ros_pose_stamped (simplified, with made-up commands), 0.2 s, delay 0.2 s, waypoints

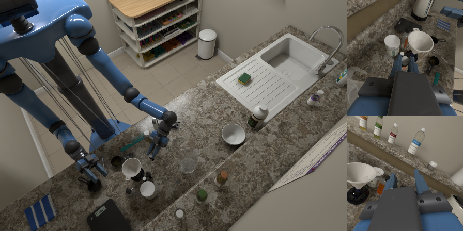R 680 -98 275, 98 20 -7, 21 -77 60, 48. L 719 168 218, 26 -79 -56, -95 -33 3, 20. Base. Camera 1104 79 1215, -43 28 -86, 61 79 -4
right_pose: {position: {x: 0.6800, y: -0.0975, z: 0.2752}, orientation: {x: 0.668, y: 0.302, z: 0.664, w: 0.148}}
right_gripper: {position: 0.0476}
left_pose: {position: {x: 0.7195, y: 0.1677, z: 0.2179}, orientation: {x: 0.722, y: -0.508, z: 0.375, w: 0.281}}
left_gripper: {position: 0.0205}
base: {forward: 0.0000, left: 0.0000, turn_left: 0.000}

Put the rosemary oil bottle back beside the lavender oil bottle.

right_pose: {position: {x: 0.6810, y: -0.0981, z: 0.2756}, orientation: {x: 0.667, y: 0.301, z: 0.665, w: 0.147}}
left_pose: {position: {x: 0.7189, y: 0.1381, z: 0.1392}, orientation: {x: 0.717, y: -0.538, z: 0.352, w: 0.269}}
left_gripper: {position: 0.0181}
